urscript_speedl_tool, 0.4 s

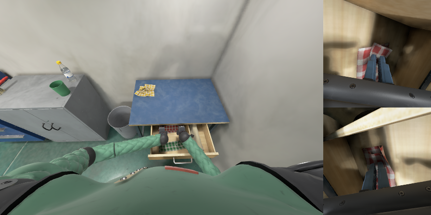R 173 965 440, -3 73 68, 3 69 -73, 6. L -1 965 427, -5 74 67, -2 -67 74, 7. Base. Camera 1655, 0 81 59, 100 0 0

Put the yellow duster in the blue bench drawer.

speedl(in_tool([0.000, -0.014, -0.068, -0.19, -0.01, 0.06]), a=5) # right
rq_move(230) # right
speedl(in_tool([0.001, 0.012, -0.063, 0.17, 0.01, 0.07]), a=5) # left
rq_move(232) # left
set_base([0.000, 0.000, 0.000])
